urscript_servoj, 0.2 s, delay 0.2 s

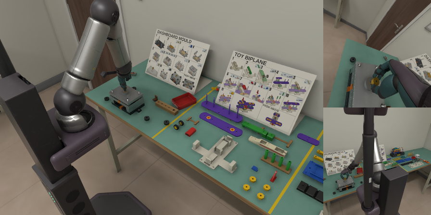R joints 6 39 25 121 -68 -15 20, 446 209 130, 6 5 -100, 49 87 7, 18, tips 15 29 124, 24 61 125, 6 62 126, -10 43 56, -22 42 51. Torso joints 752. Base. Camera -232 -829 941, 52 58 -63, 69 -72 -8
servoj([0.1132, 0.6757, 0.4420, 2.1129, -1.1951, -0.2682, 0.3504])
rq_move(208)
set_thumb([0.015, 0.029, 0.124])
set_index([0.024, 0.061, 0.125])
set_middle([0.006, 0.062, 0.126])
set_ring([-0.010, 0.043, 0.056])
set_little([-0.022, 0.042, 0.051])
set_torso([0.752])
set_base([0.000, 0.000, 0.0000])

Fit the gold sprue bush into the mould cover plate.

servoj([0.1208, 0.6734, 0.4494, 2.1126, -1.2081, -0.2645, 0.3623])
rq_move(203)
set_thumb([0.015, 0.027, 0.124])
set_index([0.024, 0.063, 0.125])
set_middle([0.006, 0.064, 0.126])
set_little([-0.021, 0.041, 0.051])
set_base([0.000, 0.000, 0.0001])
